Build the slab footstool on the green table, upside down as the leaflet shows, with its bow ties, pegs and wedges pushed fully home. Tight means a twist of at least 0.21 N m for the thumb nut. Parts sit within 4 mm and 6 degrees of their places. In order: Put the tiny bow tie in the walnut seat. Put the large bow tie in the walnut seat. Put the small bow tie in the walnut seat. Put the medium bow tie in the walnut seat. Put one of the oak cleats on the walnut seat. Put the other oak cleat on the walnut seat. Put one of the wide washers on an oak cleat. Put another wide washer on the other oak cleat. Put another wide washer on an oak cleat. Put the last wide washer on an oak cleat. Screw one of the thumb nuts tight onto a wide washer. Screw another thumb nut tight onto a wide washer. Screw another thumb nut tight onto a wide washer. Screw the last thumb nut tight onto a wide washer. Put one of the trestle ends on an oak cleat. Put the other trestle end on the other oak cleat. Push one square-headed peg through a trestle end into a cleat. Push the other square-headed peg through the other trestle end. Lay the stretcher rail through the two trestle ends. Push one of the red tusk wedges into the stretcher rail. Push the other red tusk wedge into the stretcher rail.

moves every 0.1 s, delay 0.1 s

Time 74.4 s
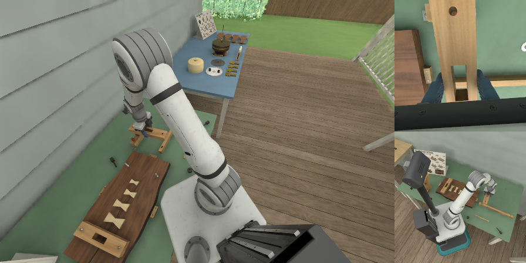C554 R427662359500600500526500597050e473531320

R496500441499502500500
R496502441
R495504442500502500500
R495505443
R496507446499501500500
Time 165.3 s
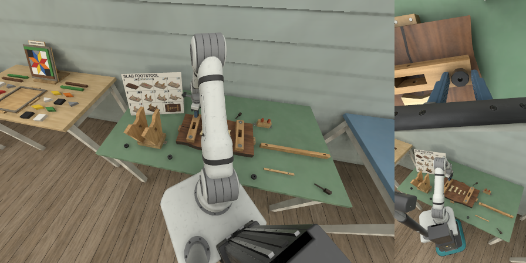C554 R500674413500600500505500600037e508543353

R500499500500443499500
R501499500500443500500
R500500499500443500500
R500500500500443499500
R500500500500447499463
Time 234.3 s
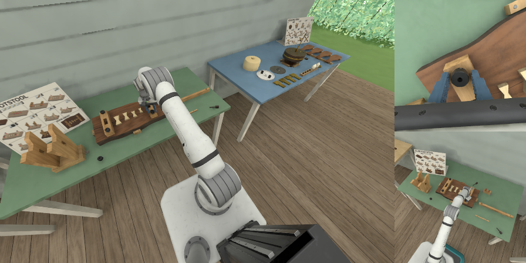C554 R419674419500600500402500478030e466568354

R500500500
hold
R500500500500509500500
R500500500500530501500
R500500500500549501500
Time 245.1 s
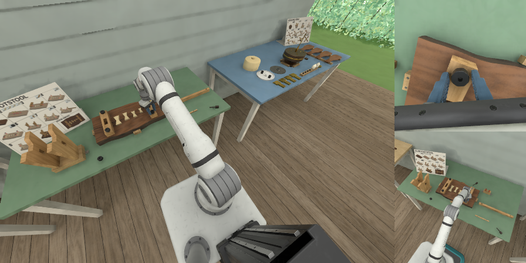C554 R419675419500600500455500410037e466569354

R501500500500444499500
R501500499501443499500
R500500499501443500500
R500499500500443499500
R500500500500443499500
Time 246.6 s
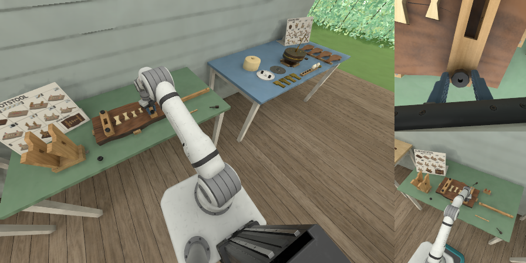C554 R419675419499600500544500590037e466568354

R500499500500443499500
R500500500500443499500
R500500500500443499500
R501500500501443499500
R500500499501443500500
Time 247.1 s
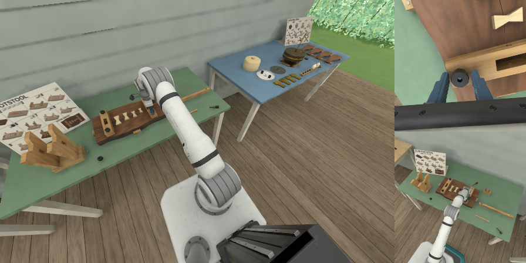C554 R419675419500600500444500583037e466569354

R500500499500443500500
R500499500500443499500
R500500500500443499500
R500500500500452500462
R500500500500473500500
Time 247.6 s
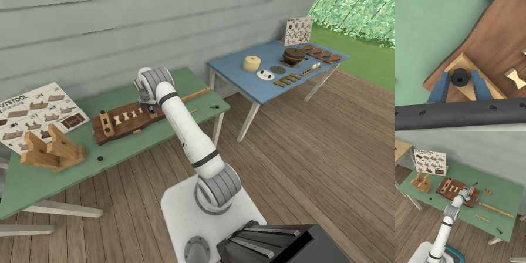C554 R419675419500600500400500493037e466569354

hold
hold
hold
hold
R500499500500509500500
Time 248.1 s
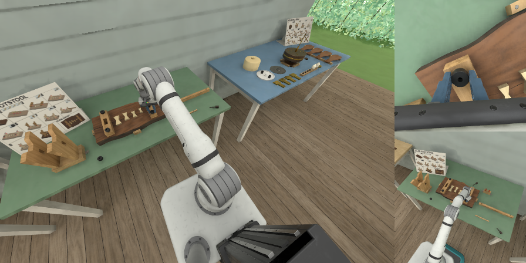C554 R419675419500600500402500478029e466569354

R500499500500531501500
R500499500500549501500
R500499500500556501500
R500499500500557501500
R500499500500557501500
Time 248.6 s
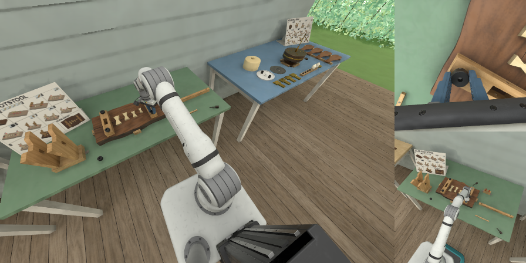C554 R419675419500600500418500557029e466569354

R500499500500557501500
R500499500500557501500
R500499500501557501500
R500499500501557501500
R499500500501557501500
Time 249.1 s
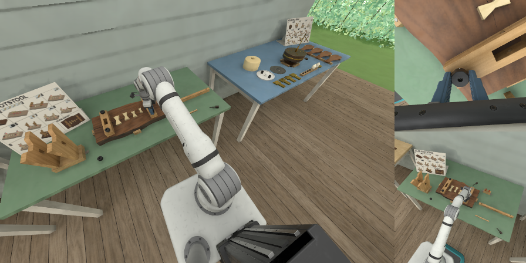C554 R419675419500600500509500600029e466569354

R499500500501557501500
R499500500501557501500
R500500500500557501500
R500500500500557501500
R500500500500557501500
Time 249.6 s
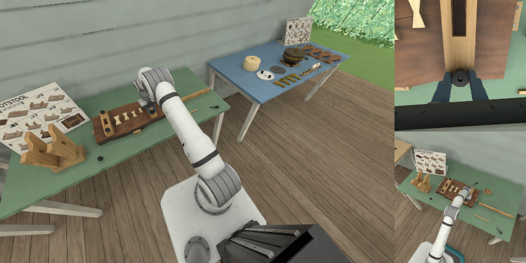C554 R419675419500600500591500541029e466569354

R500500500500557501500
R500500500500557502500
R500500500501557502500
R500499500500557501500
R500499500500557501500
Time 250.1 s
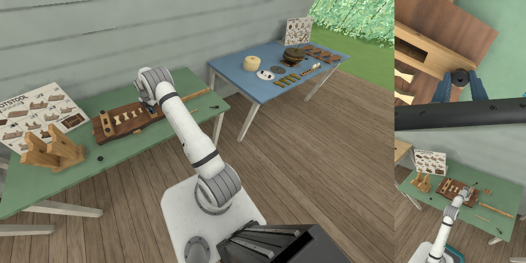C554 R419675419500600501581500441029e466569354

R500499500500557501500
R500499500500557501500
R500499500501557501500
R500499500501557501500
R500499500501557501500
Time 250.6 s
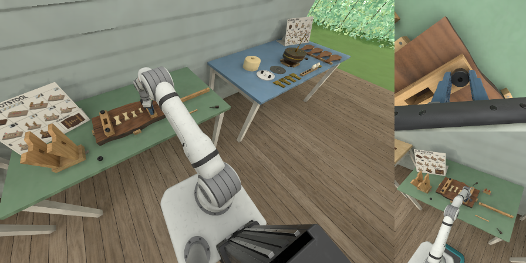C554 R419675419501600500488500401029e466569354

R500499500501549501500
R500499500501527501500
hold
hold
hold
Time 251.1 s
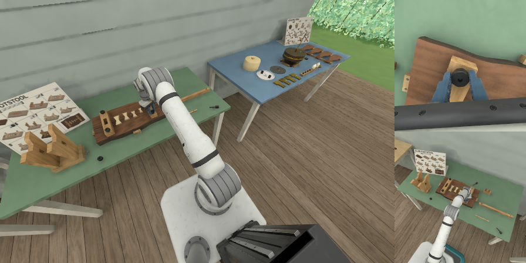C554 R419675419500600500446500416029e466569354

hold
hold
hold
hold
R500498500501500500510
R500498500501500500508
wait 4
R501500500500491500500
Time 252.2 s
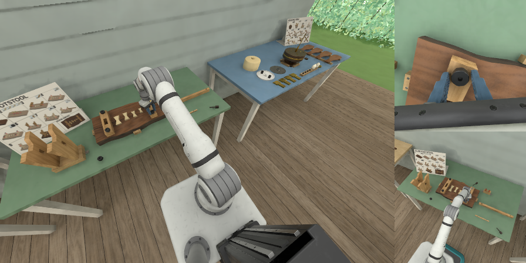C554 R419675419500600501446501416037e466568353

R501500499500469500500
R500500500500450499500
R500500500500443499500
R500500500500441499500
R500499500500441499500
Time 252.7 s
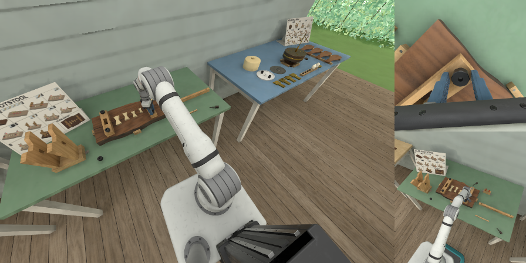C554 R419675419500600501516501401037e466568354

R500499500500441500500
R500500499500441500500
R500500500500441499500
R500500500500441499500
R500500500500442499500
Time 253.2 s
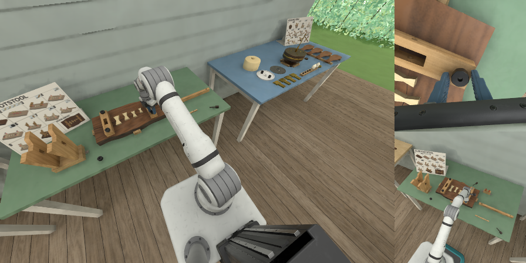C554 R419675419500600501595500470037e466569354

R501499500500442500500
R500499499500441500500
R500500499501441499500
R500500500501441499500
R500500500500441499500
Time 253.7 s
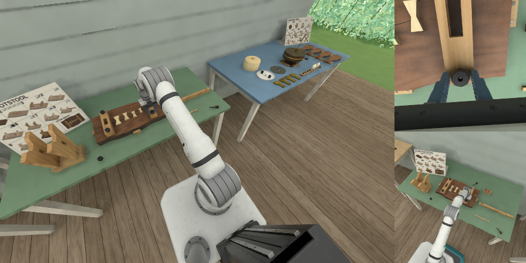C554 R419675419499600501571500570037e466568354

R500500500500441499500
R500500500500441499500
R500499500500450500463
R500499500500473500500
hold
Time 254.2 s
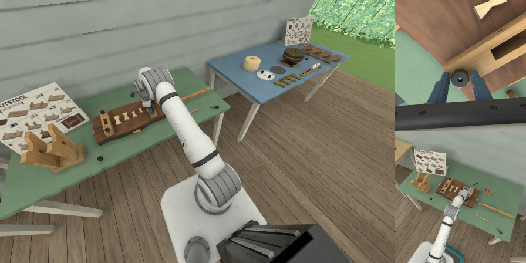C554 R419675419499600500481500598031e466569354

R500500500
R500500500500509500500
R500500500500531500500
R500500500500549501500
R500500500500557501500
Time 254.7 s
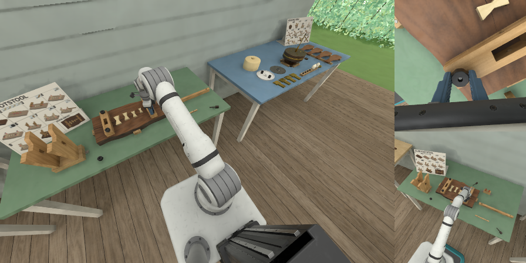C554 R419675419500600500509500600029e466569354

R500500500500558501500
R500500500500558501500
R500500500500558501500
R500500500500558501500
R500500500500558501500
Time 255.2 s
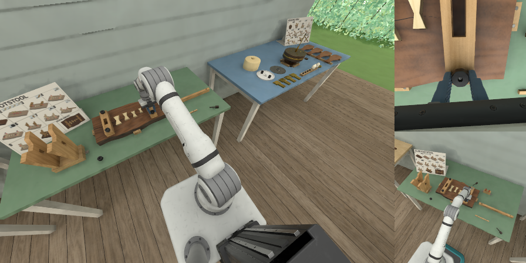C554 R419675419500600501592500540029e466568354

R500500500500558502500
R500500500500558502500
R500500500500558502500
R500500500500558502500
R500500500500558502500
